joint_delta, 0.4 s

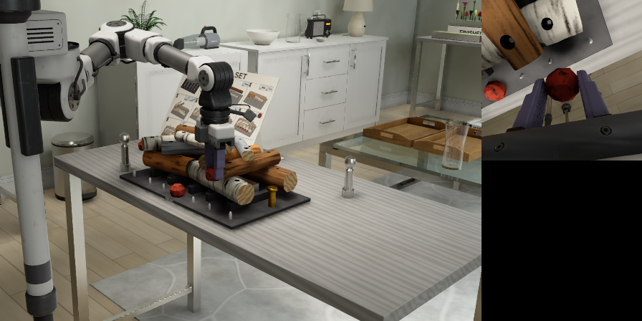R joints -40 103 91 132 80 81 -77, 560 -158 117, -1 0 -100, -24 -97 0, 37. Torso joints 591. Base. Camera -304 -1169 565, 65 70 -30, 73 -68 2

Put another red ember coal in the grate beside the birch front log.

R493487536507536485502490
